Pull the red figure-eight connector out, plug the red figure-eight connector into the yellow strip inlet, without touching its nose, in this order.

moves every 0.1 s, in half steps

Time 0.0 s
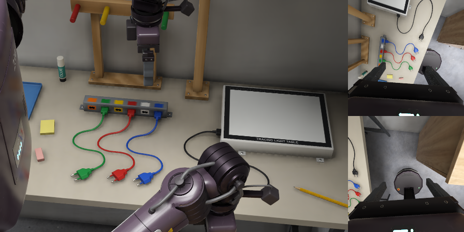C543 R529728409500600500509500400110e459698355 L494708515500600500509500400110e428607528

R498498499 L497498497500500500460
L492504502502496500460
L486512509503488497460
L481522515505478495460
R497498497 L475532518505472495460
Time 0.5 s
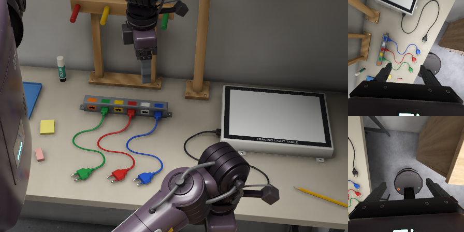C543 R529728409500600500509500400110e459698355 L491712518502600503521502402070e426605527

L474540522506468492460
L477544526506466492466
L479546525506464492500
R500500498 L479548525508464492500
L483548524509464494500
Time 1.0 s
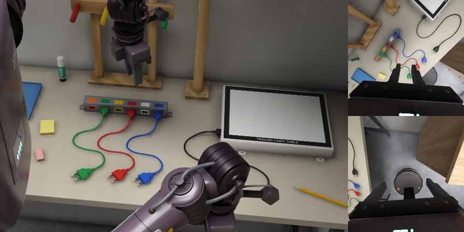C543 R529728409500600500509500400110e459698355 L486725526506599511553506415029e425606527

L485548524507464494500
L485548524506464492500
L487550524508464492500
L489550523508466492500
L491550523508466492500
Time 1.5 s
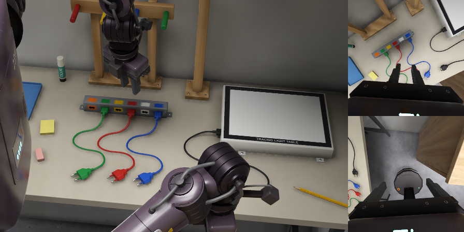C543 R529728409500600500509500400110e459698355 L483740533508598520579506439029e426616529

L491550523506464492500
L491550525507464494500
L493552524509464494500
L495550524508464492500
L495550524508464492500
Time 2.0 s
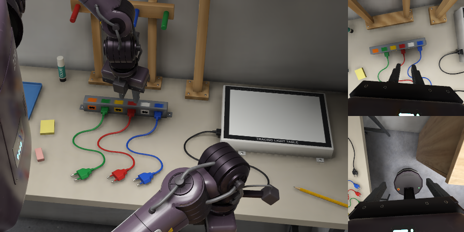C543 R529728409500600500509500400110e459698355 L481755540506596529595503470029e427630530

L495550524508466492500
L495546522507470494500
L496540519505476495500
L499530515503486497500
L498522511
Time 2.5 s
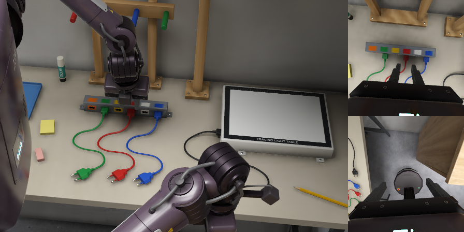C543 R529728409500600500509500400110e459698355 L481767546503594534600500492029e428643528

L499512504
L498502500
hold
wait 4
L497496497
hold
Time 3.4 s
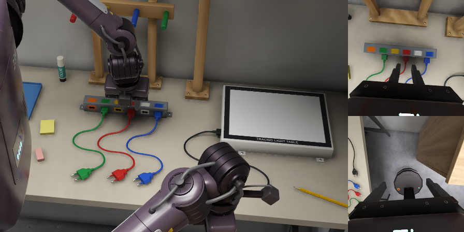C543 R529728409500600500509500400110e459698355 L481767547503594534600500491029e428645528

L497496497
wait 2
L498500500
L499518506
L498536511
L499544513
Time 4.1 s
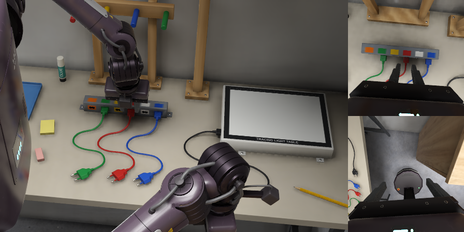C543 R529728409500600500509500400110e459698355 L481772548503594534600500492029e428649527

L501542514
L500532510
L497522507
L497514505
L499506502
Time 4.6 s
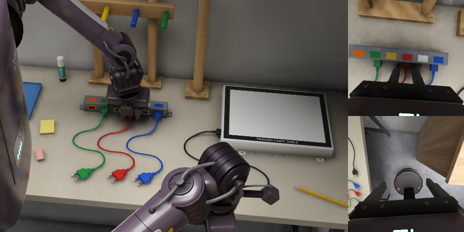C543 R529728409500600500509500400110e459698355 L481781551503594534600500492029e430656524

hold
hold
L500498498500500498471
hold
hold
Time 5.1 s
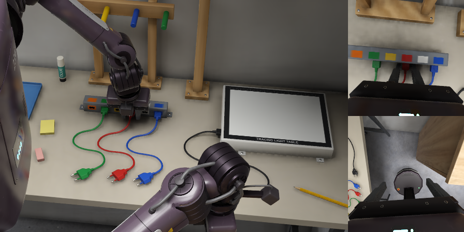C543 R529728409500600500509500400110e459698355 L481781552503594534600499491029e430657524

hold
L497498497
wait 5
L499498496
hold
hold
L499498488
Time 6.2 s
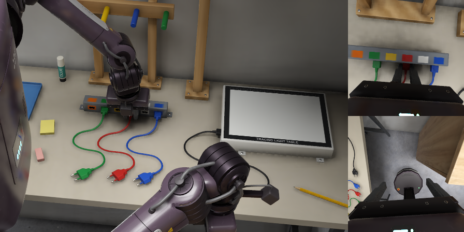C543 R529728409500600500509500400110e459698355 L481781552503594534600500492018e430657524

L497498480
L498498472
L496496464498500500500
L492496457
L489496453
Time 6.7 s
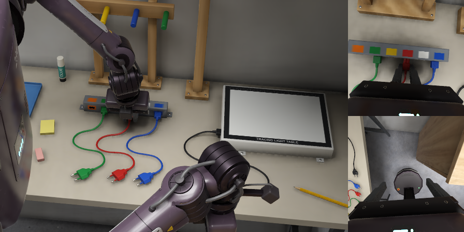C543 R529728409500600500509500400110e459698355 L481781547503594534600500492018e429656524

L480496466
L473498492
L467502501
R499498504 L466502506
L471498507
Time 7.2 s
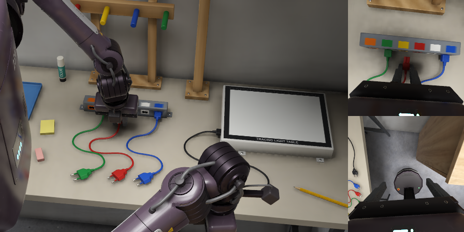C543 R529728409500600500509500400110e459698355 L473781545503594534600500492018e427653525

L479496507
R497500495 L488496509
L496496509
L499498506
hold
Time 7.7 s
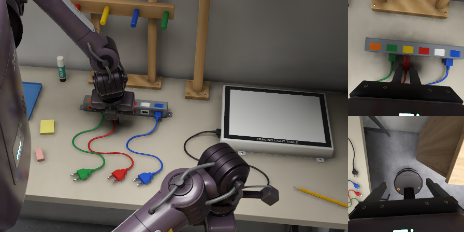C543 R529728409500600500509500400110e459698355 L471781547503594534600500492018e426652525

hold
hold
L498496499
L499496502
L499498506
L500498510
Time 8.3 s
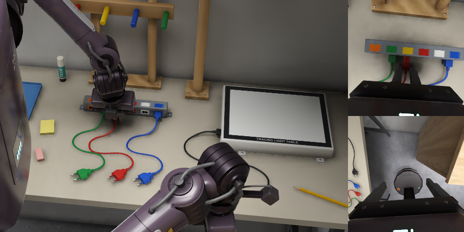C543 R529728409500600500509500400110e459698355 L471781548503594534600500492018e426652525

R500498498 L498498511
L499498513
L499498513
L499498515
L500498518
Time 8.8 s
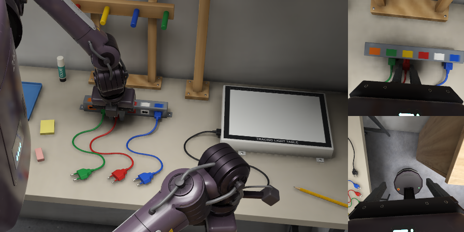C543 R529728408500600500509500400110e459698355 L472781550503594533600500492018e426652525

L500498518
L500498518
L501498522
L500498527
hold
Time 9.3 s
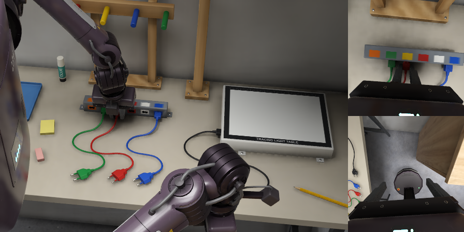C543 R529728408500600500509500400110e460698355 L472781551503595532600500491018e426652525

hold
hold
L500500527
L501498531
L501498533
hold
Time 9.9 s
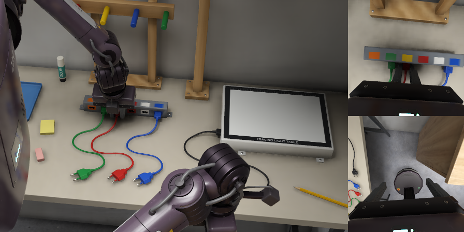C543 R529728408500600500509500400110e460698355 L472781553503595532600500491018e427653525

hold
L499498513
L498498500
L499498494
L498498490
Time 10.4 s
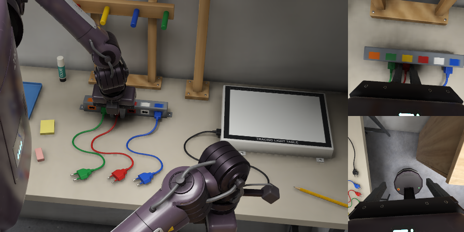C543 R529728409500600500509500400110e460698355 L472781553503594534600500492018e426652525

hold
R497498495
R497498495 L497496488
hold
hold
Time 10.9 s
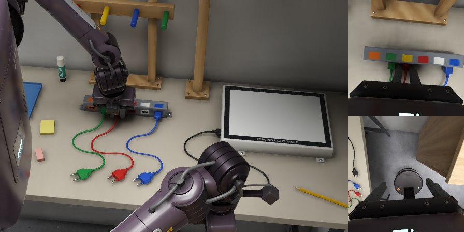C543 R529728409500600500509500400110e459698355 L472781553503594534600500492018e426652525

L498496492
L499496494500500500510
L499496494500500500509
hold
hold
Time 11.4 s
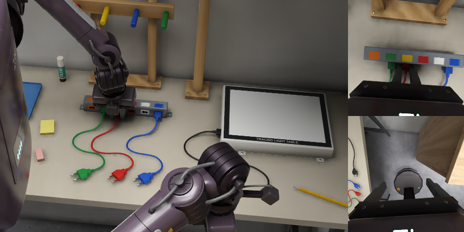C543 R529728409500600500509500400110e459698355 L472781553503594534600500492018e426652525

hold
hold
L497496497
R500500498 L496486493
L497472488500502500523
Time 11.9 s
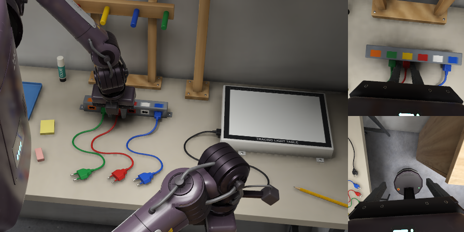C543 R529728409500600500509500400110e459698355 L472779551503594534600500492027e426651526

L498448482500508500500
L498428474500516500500
R497498497 L499412469500522500500
L499408469500528500500
L498420474500528500500
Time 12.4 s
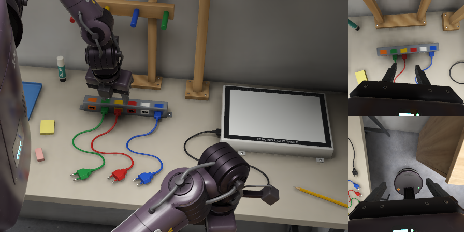C543 R529728409500600500509500400110e459698355 L472758544510594533596500472050e426629530

L498440482500522500500
L498468490500512500500
hold
hold
hold
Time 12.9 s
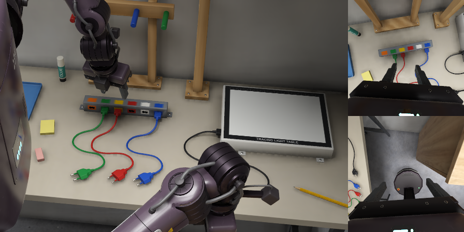C543 R529728409500600500509500400110e459698355 L472752543512594532594500465050e428619530

hold
hold
L498496499
hold
hold
hold
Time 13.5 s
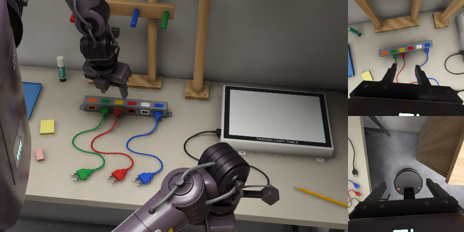C543 R529728409500600500509500400110e459698355 L472752543512594532594500465050e428619530

hold
hold
hold
hold
hold
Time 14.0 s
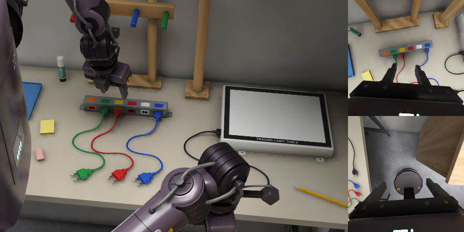C543 R529728409500600500509500400110e459698355 L472752543512594532594500465050e428619530

done
